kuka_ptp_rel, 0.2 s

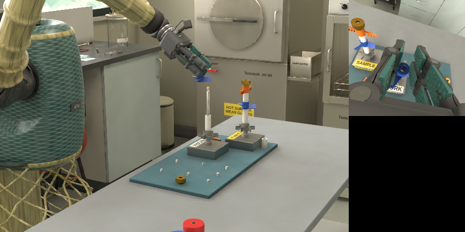R joints 142 22 63 126 74 75 111, 662 24 290, 80 -11 -59, -13 -99 1, 20. Torso joints 494. Camera 1335 -1635 627, -41 87 -27, 91 42 -1

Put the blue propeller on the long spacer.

PTP_REL {A1 -0.83, A2 -0.31, A3 -1.27, A4 -1.87, A5 -0.91, A6 0.12, A7 0.23}
GRIP(0.0)
